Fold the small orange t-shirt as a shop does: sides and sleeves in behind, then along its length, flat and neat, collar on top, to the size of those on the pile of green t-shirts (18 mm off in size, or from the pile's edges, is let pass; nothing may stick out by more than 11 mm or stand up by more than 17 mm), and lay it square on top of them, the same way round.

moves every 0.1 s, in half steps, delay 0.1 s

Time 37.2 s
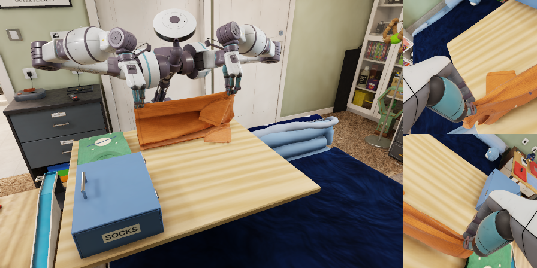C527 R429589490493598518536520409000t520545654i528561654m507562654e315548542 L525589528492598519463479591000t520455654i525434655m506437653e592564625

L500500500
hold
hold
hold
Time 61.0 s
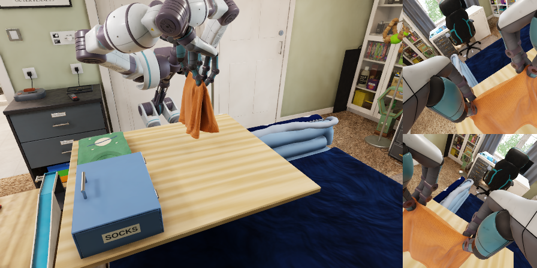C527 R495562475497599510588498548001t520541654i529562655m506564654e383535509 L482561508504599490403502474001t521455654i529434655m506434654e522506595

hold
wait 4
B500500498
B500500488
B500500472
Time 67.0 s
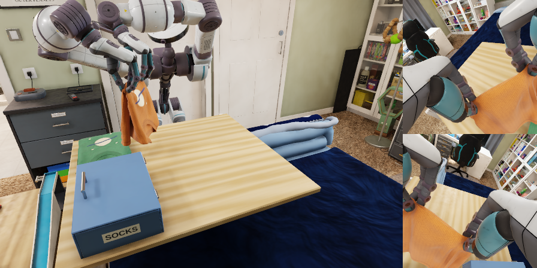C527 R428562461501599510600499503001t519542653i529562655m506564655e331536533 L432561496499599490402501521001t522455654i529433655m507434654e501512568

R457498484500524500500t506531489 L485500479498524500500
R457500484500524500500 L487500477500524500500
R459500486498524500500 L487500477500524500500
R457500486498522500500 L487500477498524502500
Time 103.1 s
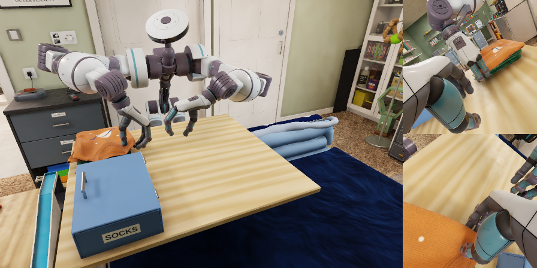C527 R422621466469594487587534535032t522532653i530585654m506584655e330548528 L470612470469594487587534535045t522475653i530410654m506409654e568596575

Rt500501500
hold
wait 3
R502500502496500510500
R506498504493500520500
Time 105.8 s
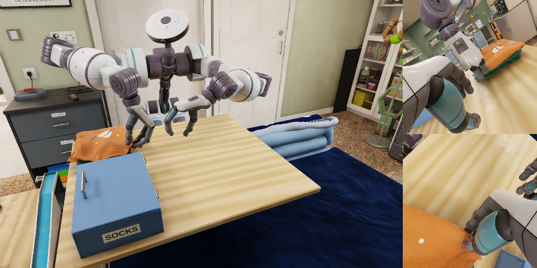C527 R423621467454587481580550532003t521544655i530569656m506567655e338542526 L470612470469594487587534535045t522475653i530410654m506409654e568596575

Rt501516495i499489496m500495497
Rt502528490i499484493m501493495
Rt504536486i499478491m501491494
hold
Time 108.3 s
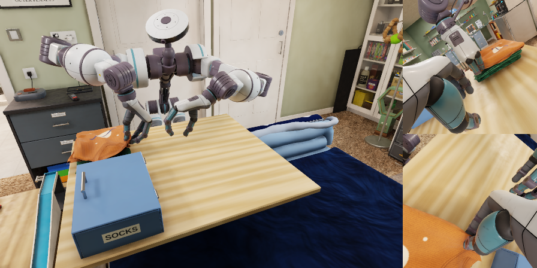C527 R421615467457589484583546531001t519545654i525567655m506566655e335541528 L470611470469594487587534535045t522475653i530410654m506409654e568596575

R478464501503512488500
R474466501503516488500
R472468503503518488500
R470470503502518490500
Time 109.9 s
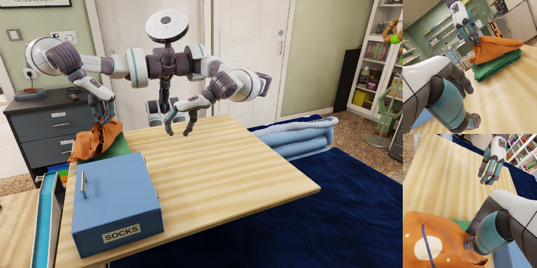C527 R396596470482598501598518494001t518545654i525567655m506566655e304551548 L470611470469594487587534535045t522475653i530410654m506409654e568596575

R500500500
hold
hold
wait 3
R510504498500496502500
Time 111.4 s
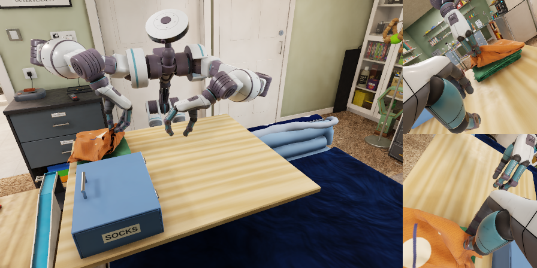C527 R409604468469595494594532515001t519545654i525567655m506566655e317545538 L470611470469594487587534535045t522475653i530410654m506409654e568596575

R544524496497480512500
R536520496498484510500
R524514499500488506500
R512508501500494504500
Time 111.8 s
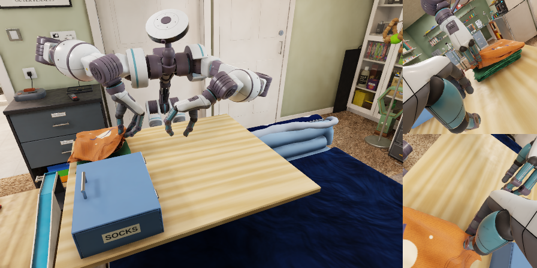C527 R418609467462592489588540527001t519545654i525567655m506566655e328542532 L470612470469594487587534535045t522475653i530410654m506409654e568596575

hold
hold
hold
Ri503501500m501496496
Ri502507501
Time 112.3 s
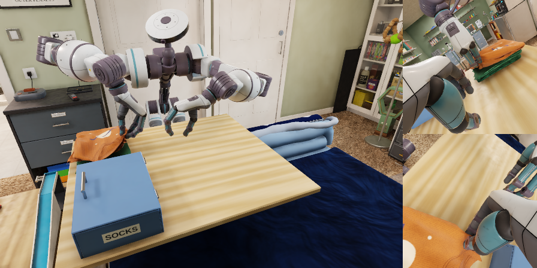C527 R418610467461591488587541528001t519545654i525567655m506566655e330542531 L470611470469594487587534535045t522475653i530410654m506409654e568596575

Ri503507501m500494496
Ri502507500m500490494
Ri502507500
Ri501507500
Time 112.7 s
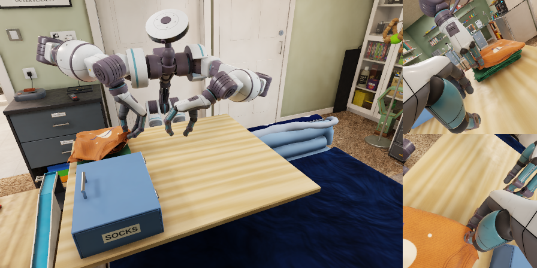C527 R419610467461591488587541528000t524559651i528583658m505571655e330542531 L470612470469594487587534535045t522475653i530410654m506409654e568596575

Ri501507500m501489494
Ri501507499
Ri501507499m501490494
Ri500507499m501492495
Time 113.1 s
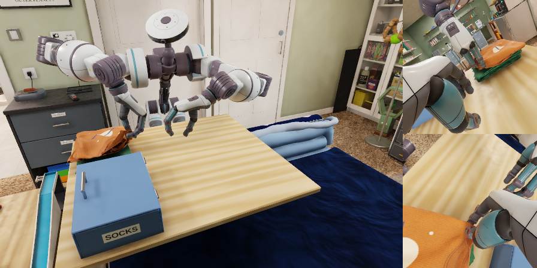C527 R418610467461591488587541528000t528571645i529595658m505565651e330542531 L470612470469594487587534535045t522475653i530410654m506409654e568596575

Ri500507499m501494495
Ri500504499m501494495
Rm501494495
Ri500499499
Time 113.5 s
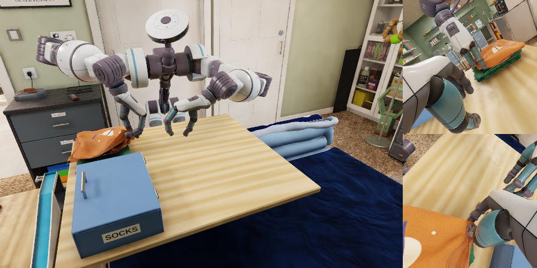C527 R418610467461591488587541528000t528575643i530604657m506561648e330542531 L470612470469594487587534535045t522475653i530410654m506409654e568596575

Ri500498499
Ri500497499
Ri500496499
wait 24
R494496500500502498500
R488490499500506496500
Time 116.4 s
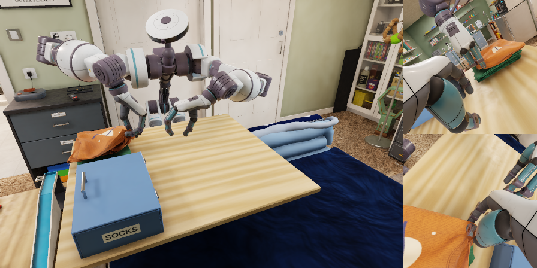C527 R418610467461591488587541528000t528575643i530600655m506560646e330542531 L470612470469594487587534535045t522475653i530410654m506409654e568596575

R478484501500508494500
R470482501500510492500
R466478500502512490500
R466478500502514490500
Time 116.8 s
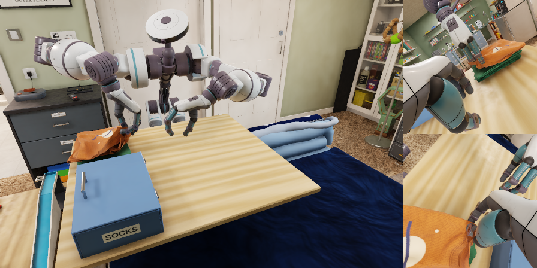C527 R414606468465593490590536522000t528575643i530600655m506560646e325542534 L470612470469594487587534535045t522475653i530410654m506409654e568596575

R466478500502514490500
R466478500502514490500
R466478500502514490500
R466478500500512490500e463518522
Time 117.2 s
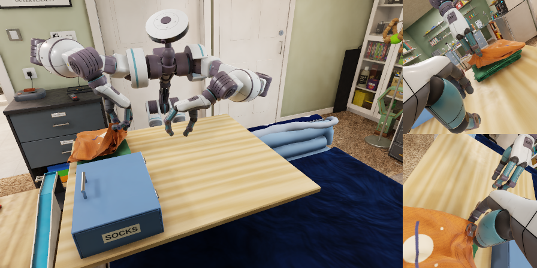C527 R407602468471596495595529513000t528575643i530600655m506560646e317544538 L470612470469594487587534535045t522475653i530410654m506409654e568596575

R466478500500512490500
R468480501502512492500
R476486501502510494500
R484490501500508496500
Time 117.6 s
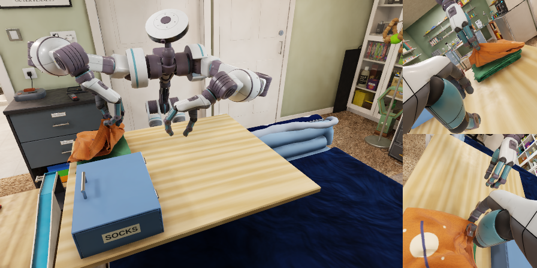C527 R400597468478597499597522505000t528575643i530600655m506560646e310547543 L470611470469594487587534535045t522475653i530410654m506409654e568596575

R492494500500504498500
hold
hold
hold
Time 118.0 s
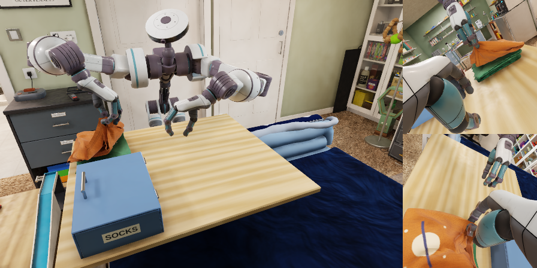C527 R399596468479598499598521503000t528575643i530600655m506560646e308548545 L470611470469594487587534535045t522475653i530410654m506409654e568596575

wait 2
R506502500500498500500
R514504499500494502500
R526510497500490504500
R534514498498488506500
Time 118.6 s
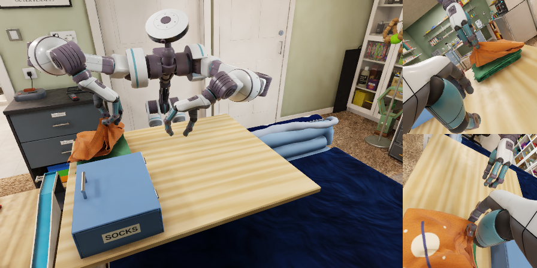C527 R400597468479598499598521505000t528575643i530600655m506560646e309548544 L470611470469594487587534535045t522475653i530410654m506409654e568596575

R536518496498486508500
R536520496500484510500
R534524498500484508500
R534526498498486508500
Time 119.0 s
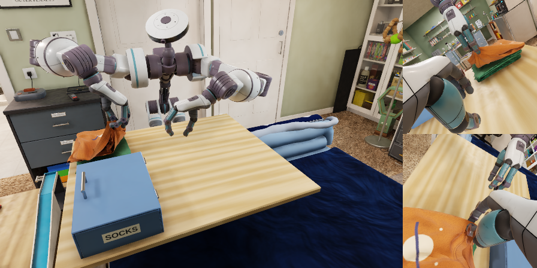C527 R407600467473596496595527515000t528575643i530600655m506560646e316545539 L470611470469594487587534535045t522475653i530410654m506409654e568596575

R530528497498486508500
R528528497498484508500
R528530497498484506500
R526532497498486506500
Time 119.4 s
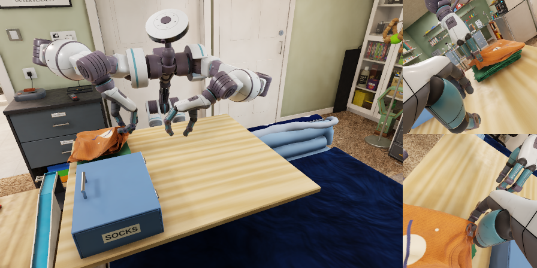C527 R413606467469595491591533525000t528576643i530600655m506560646e323544534 L470611470469594487587534535045t522475653i530410654m506409654e568596575

R522536497498488506500
R518534497498490504500
R514528499500492502500
R508520500
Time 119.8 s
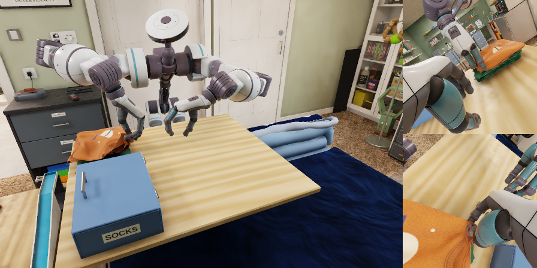C527 R418613466466593487587537532000t528576643i530600655m506560646e329544530 L470612470469594487587534535045t522475653i530410654m506409654e568596575

R504510500500498500500
hold
hold
hold
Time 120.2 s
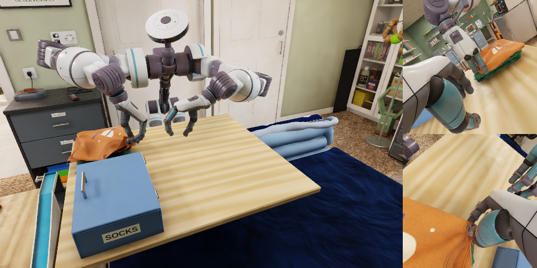C527 R419616466466593486586537534000t528576643i530599655m506560646e330545529 L470611470469594487587534535045t522475653i530410654m506409654e568596575

Rt494483506i500483500m500518508
Rt492449510i500476499m500525509
Rt492444510m501532509
Rt494449503i500492499m502528504
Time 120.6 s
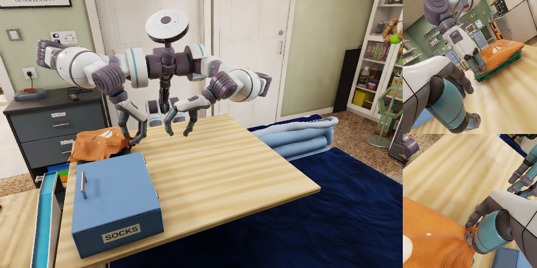C527 R419616466466593486586537534014t523546652i530582655m506579654e330545529 L470612470469594487587534535045t522475653i530410654m506409654e568596575

Rt499483500i500504499m502524500
Rt501501500i500510501m500506499
Rt501509501i500511501m499493499
Rt501507500i500508500m498489499
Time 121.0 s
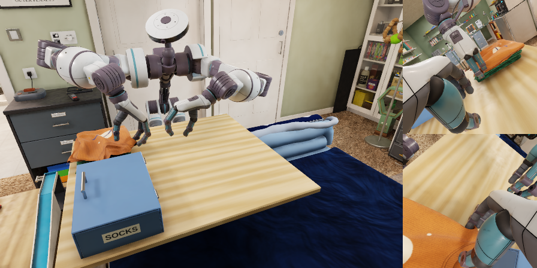C527 R419616466466593486586537534053t521519653i530585654m507602655e330545529 L470612470469594487587534535045t522475653i530410654m506409654e568596575

Ri500505500m499492499
hold
hold
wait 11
R506496500
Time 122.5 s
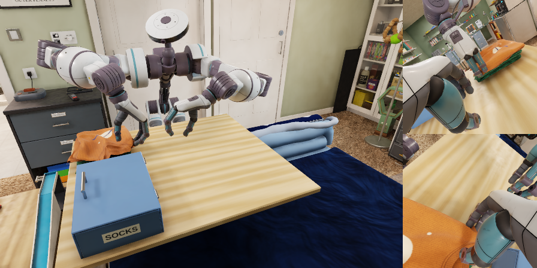C527 R419616466466593486586537534046t521525653i530591655m506592654e330545529 L470612470469594487587534535045t522475653i530410654m506409654e568596575

R514490503
R520482501
R522478499
R518476495
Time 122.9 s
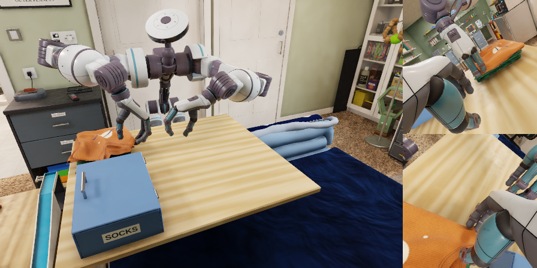C527 R422613466466593486586537534046t521525653i530591655m506592654e332544529 L470612470469594487587534535045t522475653i530410654m506409654e568596575

R514476491e516496493
R513476487502500498500
R511476482502500496500
R509478482
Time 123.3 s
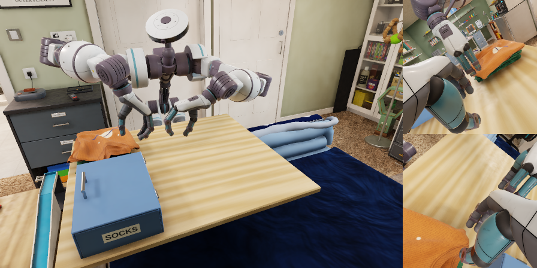C527 R425608464467593487587536535046t521525653i530591655m506592654e335543527 L470612470469594487587534535045t522475653i530410654m506409654e568596575

R507484486500500498500
R504492494
hold
R500500500
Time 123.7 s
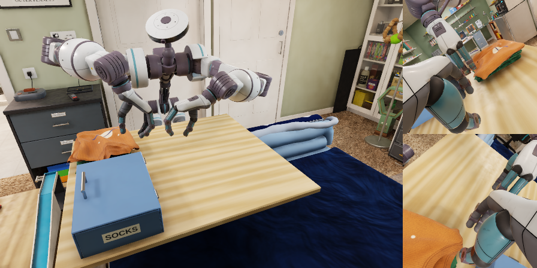C527 R427605461468594487587534535046t521525653i530591655m506592654e338542527 L470612470469594487587534535045t522475653i530410654m506409654e568596575

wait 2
R500502498500502500500
R500504496500506502500
R502508494500512504500
R504510494500516504500
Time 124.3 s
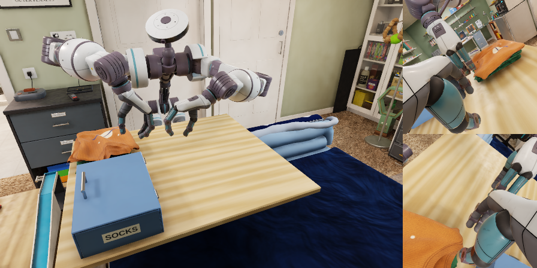C527 R427606461467594488588535532046t521525653i530591655m506592654e338542526 L470611470469594487587534535045t522475653i530410654m506409654e568596575

R504510494500518504500
R502510494498518504500
R502510494498516504500
R502510494500516504500
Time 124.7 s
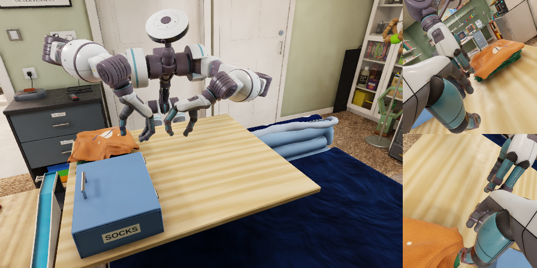C527 R427608460462592492590539520046t521525653i530591655m506592654e340541526 L470612470469594487587534535045t522475653i530410654m506409654e568596575

R502510494500516502500
R502512496498516504500
R502512496498518504500
R502512496500518504500
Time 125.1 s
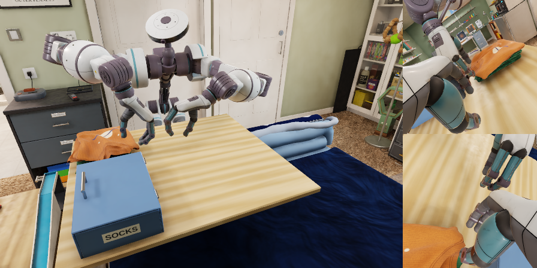C527 R428611459459591496591541509046t521525653i530591655m506592654e341540526 L470612470469594487587534535045t522475653i530410654m506409654e568596575

R502512496500516504500
R502512498500516504500
R500512498500516504500
R500512498500516504500
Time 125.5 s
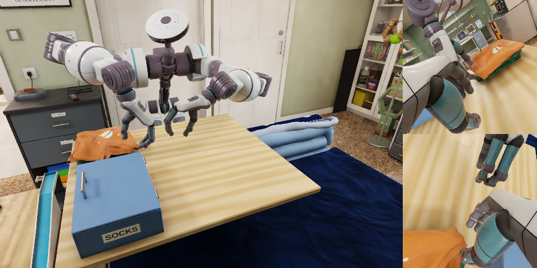C527 R428613458456590502590544498046t521525653i530591655m506592654e343539525 L470612470469594487587534535045t522475653i530410654m506409654e568596575

R500512498500516504500
R500512498500514504500
R500512498500512504500
R500512500500512504500
